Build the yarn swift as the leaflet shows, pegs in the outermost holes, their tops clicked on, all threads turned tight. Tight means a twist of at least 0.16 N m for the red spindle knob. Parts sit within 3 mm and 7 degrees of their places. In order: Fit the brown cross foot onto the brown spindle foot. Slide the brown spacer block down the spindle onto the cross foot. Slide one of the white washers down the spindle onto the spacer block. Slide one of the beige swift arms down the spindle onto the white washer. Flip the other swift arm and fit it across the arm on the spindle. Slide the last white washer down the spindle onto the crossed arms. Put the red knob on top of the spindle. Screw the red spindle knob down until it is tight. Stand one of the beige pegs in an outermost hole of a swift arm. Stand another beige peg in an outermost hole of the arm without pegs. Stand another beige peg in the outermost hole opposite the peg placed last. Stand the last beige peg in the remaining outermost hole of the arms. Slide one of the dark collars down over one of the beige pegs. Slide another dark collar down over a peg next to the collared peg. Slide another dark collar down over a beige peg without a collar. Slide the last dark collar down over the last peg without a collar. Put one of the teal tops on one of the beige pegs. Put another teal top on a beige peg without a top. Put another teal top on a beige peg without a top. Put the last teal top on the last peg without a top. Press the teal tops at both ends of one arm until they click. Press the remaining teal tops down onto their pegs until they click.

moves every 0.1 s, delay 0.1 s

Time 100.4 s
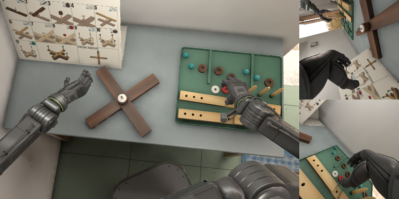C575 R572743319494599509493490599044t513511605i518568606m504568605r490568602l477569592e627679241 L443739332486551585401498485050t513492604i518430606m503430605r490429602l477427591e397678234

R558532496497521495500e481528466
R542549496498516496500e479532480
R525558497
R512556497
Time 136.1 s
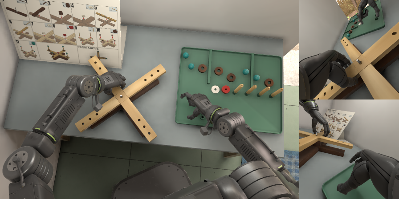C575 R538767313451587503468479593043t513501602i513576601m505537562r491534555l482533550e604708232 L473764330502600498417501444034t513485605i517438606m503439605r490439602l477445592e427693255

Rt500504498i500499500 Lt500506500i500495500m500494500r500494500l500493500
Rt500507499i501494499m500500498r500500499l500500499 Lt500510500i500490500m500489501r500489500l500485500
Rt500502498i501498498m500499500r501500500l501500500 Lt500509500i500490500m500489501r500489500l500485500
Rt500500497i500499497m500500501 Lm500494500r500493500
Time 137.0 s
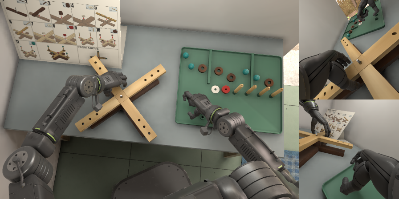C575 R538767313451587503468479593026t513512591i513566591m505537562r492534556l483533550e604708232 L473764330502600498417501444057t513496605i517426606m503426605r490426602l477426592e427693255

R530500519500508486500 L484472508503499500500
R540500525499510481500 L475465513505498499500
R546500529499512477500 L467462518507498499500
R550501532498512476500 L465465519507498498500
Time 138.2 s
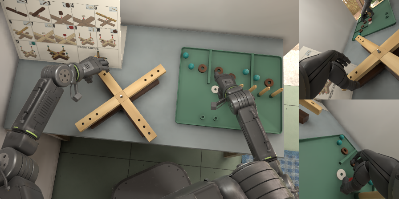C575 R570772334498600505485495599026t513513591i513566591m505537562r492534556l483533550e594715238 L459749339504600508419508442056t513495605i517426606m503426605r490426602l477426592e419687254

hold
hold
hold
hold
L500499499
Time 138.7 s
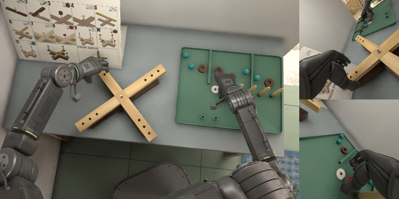C575 R570772334500600504485496599026t513513591i513566591m505537562r492534556l483533550e594716238 L459749338504600508419508442056t513495605i517426606m503426605r490426602l477426592e419687254

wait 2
R500506499 L501499499
R500513499
R499520499500500501500
R499523499
R499521499
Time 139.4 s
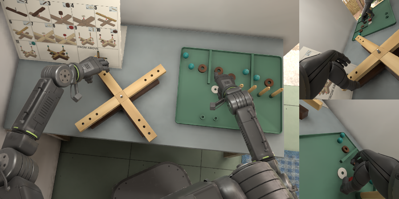C575 R570775334500600504485496599026t513513591i513566591m505537562r492534556l483533550e593716238 L459749338504600508419508442056t513495605i517426606m503426605r490426602l477426592e419687254

R499518499
R500511499
hold
hold
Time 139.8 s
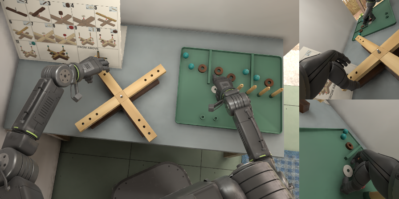C575 R570782334499600504485496599026t513513591i513566591m505537562r492534556l483533550e591717240 L459749339504600508419508442056t513495605i517426606m503426605r490426602l477426592e419687254

hold
hold
Rt500504500i500495500
hold
hold
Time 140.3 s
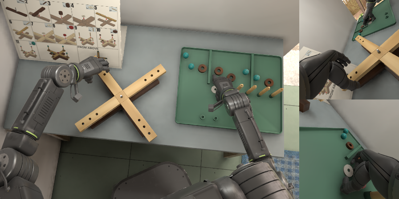C575 R570782334499600504485496599025t513513590i513565591m505537562r492534556l483533550e591717240 L459749338504600508419508442056t513495605i517426606m503426605r490426602l477426592e419687254

R500500499i501496501
Ri501496501
Rt501502500i501495500
Rt501504501i500495500
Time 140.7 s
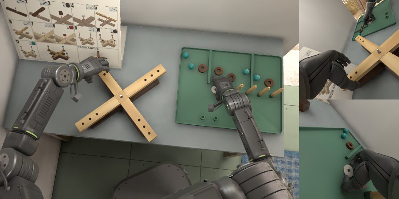C575 R570782334499600504485496599018t513517590i514559592m505537562r492534556l483533550e591717240 L459749338504600508419508442056t513495605i517426606m503426605r490426602l477426592e419687254

Rt501501500i500499499
Rt500503499i500497498m500500498r500500498l500500498
R500501499t500504499i500496498m500500497
Ri501495498r500500497l500500498
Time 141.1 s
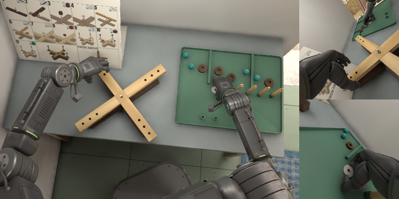C575 R570782334499600504485496599017t514518590i514558591m505537562r492534555l482533550e591717240 L459749338504600508419508442056t513495605i517426606m503426605r490426602l477426592e419687254

Rm500500497l500500498
Rr500500498
Rm500500497r500500498l501500498
hold
Rm500500497r500500498l500500498
hold
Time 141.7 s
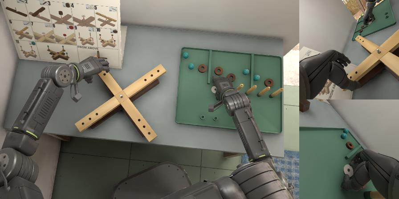C575 R570782334499600504485496599016t514519590i514558592m505537556r492533551l482533546e591717240 L459749338504600508419508442056t513495605i517426606m503426605r490426602l477426592e419687254

R500499499i501495499m500501498r500501498l500501499
R500498499t499501499m500501500r500501499
R500496499m500500501r500502500
R500492499i500496499
R500489499m500500501r500500501l500500501
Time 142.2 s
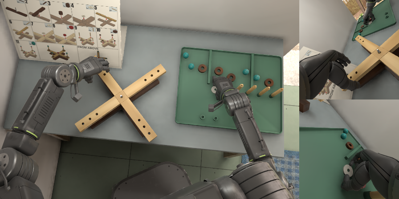C575 R570782334499600504485496599016t513519590i515558592m505537555r492535549l482534545e591717239 L459749339504600508419508442056t513495605i517426606m503426605r490426602l477426592e419687254

R500487499m500500501
R500488499
Rm500500501r500500501
Rm500500501
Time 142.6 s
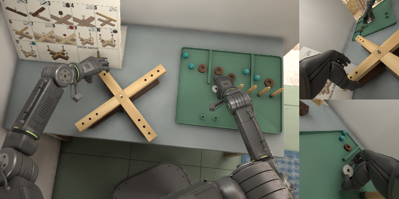C575 R570778334499600504485495599016t513519590i514558592m505537556r492535550l482534545e592716239 L459749338504600508419508442056t513495605i517426606m503426605r490426602l477426592e419687254

R499498499l500500501
hold
Rm500500501
hold
R493497498500498500500
R480494497500493500500
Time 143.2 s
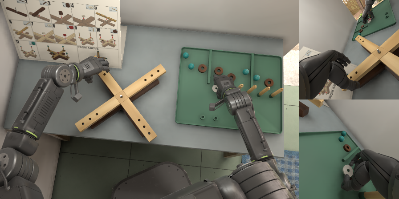C575 R570777334499600504485496599016t513519590i514558592m505537558r492535551l482534546e592716239 L459749338504600508419508442056t513495605i517426606m503426605r490426602l477426592e419687254

R463489495500487500500
R447485493500481500500
R435482491500477500500
R428480490500474501500
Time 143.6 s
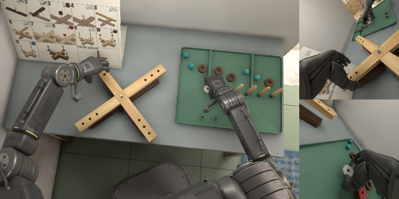C575 R559775333499600504472496596016t513519590i514558592m505537558r492535551l482534546e592716240 L459749338504600508419508442056t513495605i517426606m503426605r490426602l477426592e419687254

R426479489500473501500
R425479489500473501500
R424479489499473501500
R425479489499473500500
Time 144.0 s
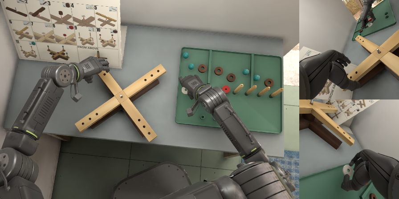C575 R536769330497600503447496585016t513519590i514558592m505537558r492535551l482534546e591717246 L459749338504600508419508442056t513495605i517426606m503426605r490426602l477426592e419687254

R424478489499473501500
R425478489499472501500t501501500i500498499
R425478489499472501500t501501501i500498500
R435481491500476500500t501504501i500496501m500499505r500499505l501499504e467503534
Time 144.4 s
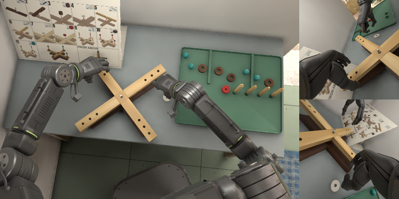C575 R513762327496600502425496566013t513520590i515554591m505537558r492535551l482534546e585719256 L459749339504600508419508442056t513495605i517426606m503426605r490426602l477426592e419687254

R456487494500484500500t501504501e475502522
Rt501505500i501496500
Rt501504500i501495500
Rt500503500i500495500m500501500
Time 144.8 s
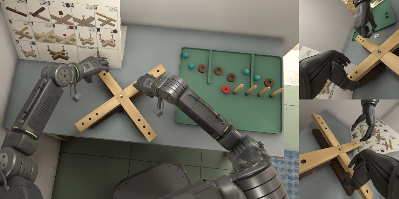C575 R499758325497600501415497552006t514525591i515550592m505536562r492534556l482533550e577719264 L459749339504600508419508442056t513495605i517426606m503426605r490426602l477426592e419687254

Rt500503500i500495500 L500499499
Rt500503500i501495500
Rt500504500
Rt500502500i500501500
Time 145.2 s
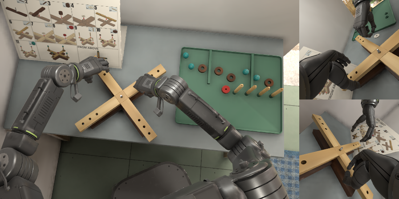C575 R499758325496600501415496552000t515528591i516544592m505537562r492534556l482533550e577719265 L459749339504600508419508442056t513495605i517426606m503426605r490426602l477426592e419687254

R504501499500503500500t500495500i499511500
R510502499500506500500t499489500i497517499
R517505500500512499500t498485501i497519500
R524508500500516499500t499488501i498513500
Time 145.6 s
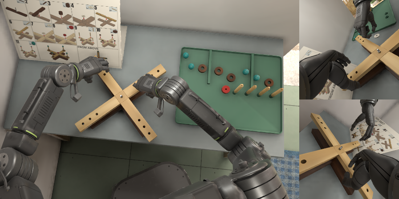C575 R500759325496600501416497555011t514522591i514556592m505537562r492534556l482533550e577720264 L459749339504600508419508442056t513495605i517426606m503426605r490426602l477426592e419687254

R529510500500520499500t499493500
R531512500500522499500t500497499
R533513501500523499500
R533514501500523499500
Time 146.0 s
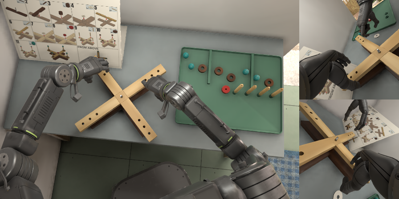C575 R509762326497600501429497571026t513513591i513566592m505537562r492534556l482533550e579721257 L459749339504600508419508442056t513495605i517426606m503426605r490426602l477426592e419687254

R532518501500523499500
R531522500500522498500
R525525500500517498500
R517527499500511499500
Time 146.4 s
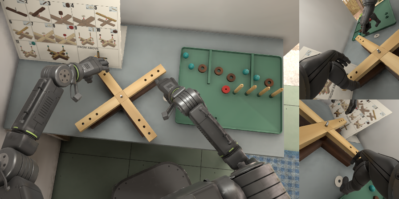C575 R519768326498600501448498585026t513513591i513566592m505537562r492534556l482533550e579722249 L459749339504600508419508442056t513495605i517426606m503426605r490426602l477426592e419687254

R509521499501506499500
R504514499
R501506499
hold
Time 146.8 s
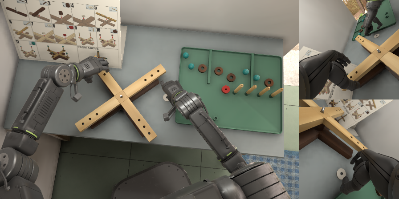C575 R522774326499600502455498589026t513513591i513566592m505537562r492534556l482533550e577722245 L459749339504600508419508442056t513495605i517426606m503426605r490426602l477426592e419687254

hold
hold
R500505499
R500511499
R500518499
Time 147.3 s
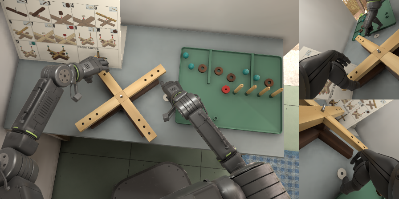C575 R522775326499600502455498589026t513513591i513566592m505537562r492534556l482533550e577723245 L459749339504600508419508442056t513495605i517426606m503426605r490426602l477426592e419687254

R500521499
R500520499
R500516499
R500510499
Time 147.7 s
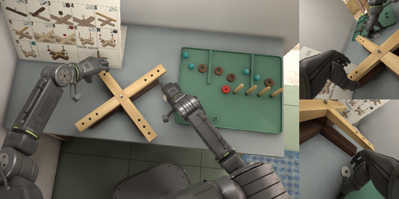C575 R522781326499600502455498589026t513513591i513566592m505537562r492534556l482533550e576723245 L459749339504600508419508442056t513495605i517426606m503426605r490426602l477426592e419687254

hold
hold
hold
hold
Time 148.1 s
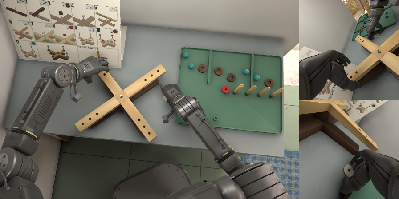C575 R522783326499600502455498589026t513513590i513566592m505537562r492534556l482533550e575723245 L459749338504600508419508442056t513495605i517426606m503426605r490426602l477426592e419687254

Rt501505500i501495500
hold
Ri501495500
Rt500502500i500495500
Ri500495500
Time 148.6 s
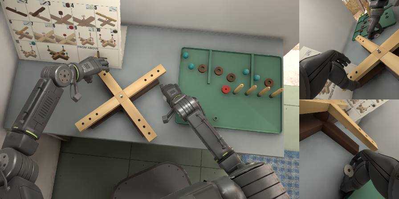C575 R522783326499600502455498589020t514517590i514562591m505537562r492534556l482533550e575723245 L459749339504600508419508442056t513495605i517426606m503426605r490426602l477426592e420687254

Rt500501500i500495500
Rt500503500i500496500
Rt500501500i500499500r500500499
Rt500502499i500498499m500500498r500500498l500500498
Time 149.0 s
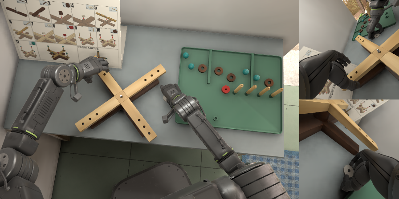C575 R521783326499600502455498589017t514518590i514558591m505537562r492534556l482533550e575723245 L459749339504600508419508442056t513495605i517426606m503426605r490426602l477426592e419687254

Rm500500497r500500497
Rt500503499i500496499l500500498
Rt500503500m500500497r500500498l500500498
hold
Ri501496499m500500497r500500498l500500498
